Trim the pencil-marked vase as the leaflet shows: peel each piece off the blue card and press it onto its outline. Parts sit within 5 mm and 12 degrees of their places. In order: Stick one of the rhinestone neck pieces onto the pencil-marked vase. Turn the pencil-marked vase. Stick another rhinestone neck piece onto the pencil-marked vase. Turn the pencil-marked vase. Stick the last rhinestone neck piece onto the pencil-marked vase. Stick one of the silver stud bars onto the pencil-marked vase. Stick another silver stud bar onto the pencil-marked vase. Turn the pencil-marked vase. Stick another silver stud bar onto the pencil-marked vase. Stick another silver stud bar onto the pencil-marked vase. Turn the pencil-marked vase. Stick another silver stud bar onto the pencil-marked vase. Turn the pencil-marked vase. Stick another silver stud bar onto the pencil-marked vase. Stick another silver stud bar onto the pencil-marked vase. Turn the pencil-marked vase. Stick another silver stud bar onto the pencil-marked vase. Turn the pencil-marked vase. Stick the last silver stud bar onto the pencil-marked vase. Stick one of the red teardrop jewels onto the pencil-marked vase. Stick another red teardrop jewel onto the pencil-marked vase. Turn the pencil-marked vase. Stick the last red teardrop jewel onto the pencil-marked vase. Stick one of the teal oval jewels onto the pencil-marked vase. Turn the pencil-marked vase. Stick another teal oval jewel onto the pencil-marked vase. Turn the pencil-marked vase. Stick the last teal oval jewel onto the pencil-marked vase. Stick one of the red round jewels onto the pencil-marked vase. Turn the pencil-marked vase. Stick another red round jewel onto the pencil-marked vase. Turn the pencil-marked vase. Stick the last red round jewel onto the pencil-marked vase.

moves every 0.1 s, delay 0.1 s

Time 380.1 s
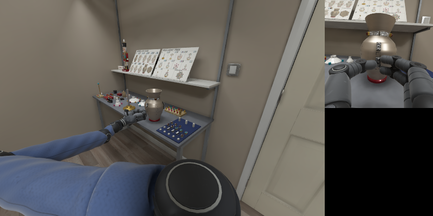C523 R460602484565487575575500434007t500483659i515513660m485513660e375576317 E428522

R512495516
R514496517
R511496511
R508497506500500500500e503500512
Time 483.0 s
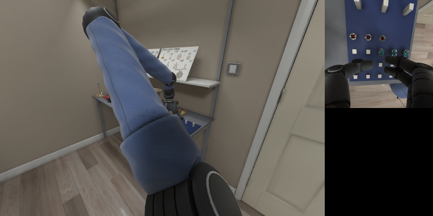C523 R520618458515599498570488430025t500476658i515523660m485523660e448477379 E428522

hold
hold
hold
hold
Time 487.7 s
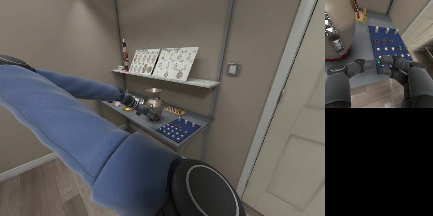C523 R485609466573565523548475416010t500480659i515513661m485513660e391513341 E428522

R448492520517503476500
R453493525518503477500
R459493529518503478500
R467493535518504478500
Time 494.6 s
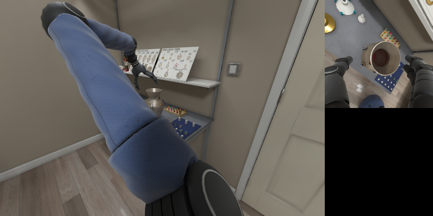C523 R468553507535589528594466491143t500417677i515582678m485582678e427479362 E428522

R524500505482486517500
R524502503483486516500
R522503501485487514500
R518504499488489512500
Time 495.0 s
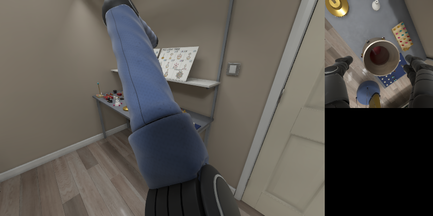C523 R476554509511599509598488517143t500417677i515582678m485582678e463468379 E428522

R512503498491492509500
hold
hold
hold
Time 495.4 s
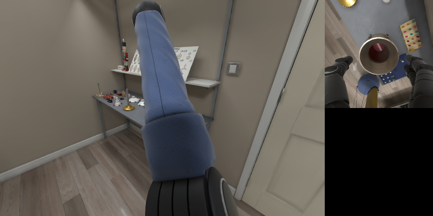C523 R480556509500600500596500527143t500417677i515582678m485582678e485469388 E428522

hold
hold
hold
R502499499
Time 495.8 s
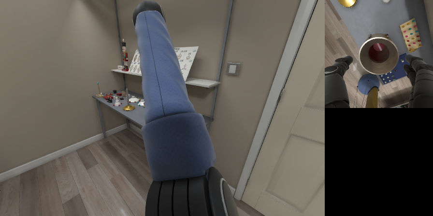C523 R480556509500600499596500527143t500417677i515582678m485582678e485469389 E428522

hold
hold
hold
R500512497
R500525496
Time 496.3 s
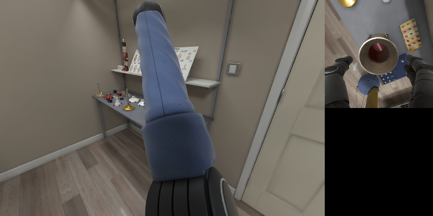C523 R480556509500600499596500527143t500417677i515582678m485582678e486469389 E428522

R500527497
R500518498
R502508498
hold
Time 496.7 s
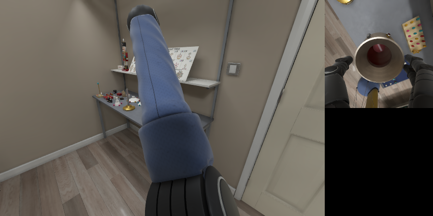C523 R480566508500600499596500527143t500417677i515582678m485582678e480472390 E428522

R501498498
hold
hold
hold
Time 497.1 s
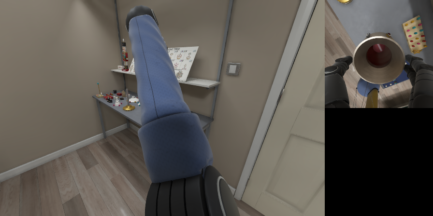C523 R480567508500600500596500527143t500417677i515582678m485582678e479472390 E428522

hold
R500497498
hold
hold
hold
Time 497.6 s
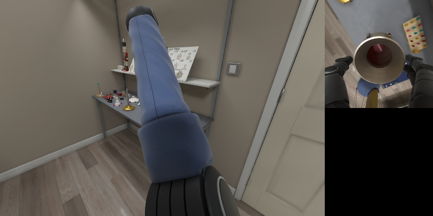C523 R480567508500600500596500527143t500417677i515582678m485582678e479472390 E428522

Rt500504500i500497500m500497500
Rt500512500i500489500m500489500
Ri500489500m500489500
Rt500508499i500489499m500490499
Rt500497500i500501500m500496500
Rt500499502i500498501m500499501
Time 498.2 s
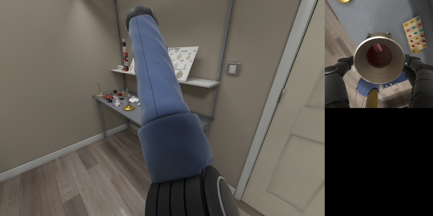C523 R480567508500600500596500527123t500427677i515572678m485572678e479472390 E428522

Rt500507503i500494502m500495502
R500498499501500500500t500514503i500488502m500491502
Ri500489501
R501498499t500515501i500487501m500488501
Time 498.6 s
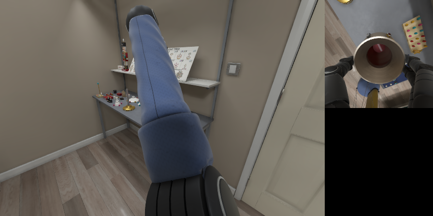C523 R480567508500600500596500527123t500426678i515571679m485571679e479472390 E428522

R502498499
R502497499
R501495499
R500494497
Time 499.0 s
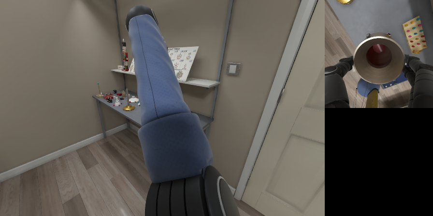C523 R480567508500600500596500527121t500426677i515570679m485569679e479472389 E428522

R499493496501501500500
R499492495501505500500
R499492495500512500500
R499493496500521500500
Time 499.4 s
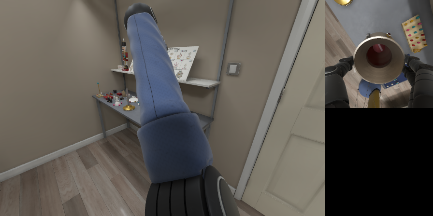C523 R480566507500600500598500522121t500426677i515570679m485569679e478471388 E428522

R500495498500529500500
R501492498500536500500
R501492498501542500500
R501492498501545500500
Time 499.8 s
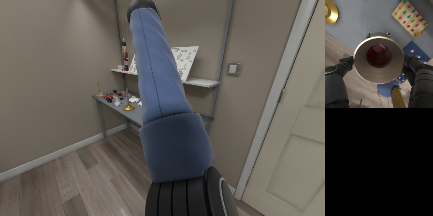C523 R480566507500600500597500477121t500426677i515570679m485569679e481468386 E428522

R500494498501545500500
R500495499500545501500
R500495499501544501500
R501495498501539500500
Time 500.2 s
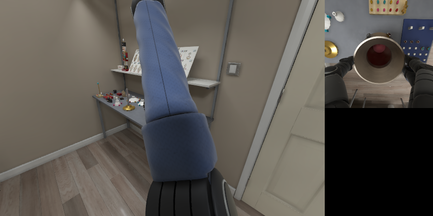C523 R479565507499600500562500422121t500426677i515570679m485569679e486463383 E428522

R501494497500533500500
R501494498500524500500
R501495499500516500500
R499496498501508499500
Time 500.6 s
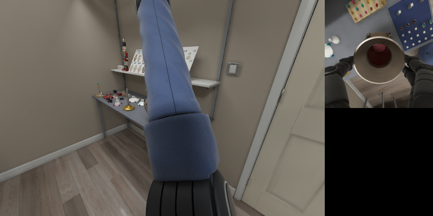C523 R479565507499600500523500403121t500426677i515570679m485569679e490461382 E428522

R499497496
R499497495e503504506
R500497497e506506508
Re504508509
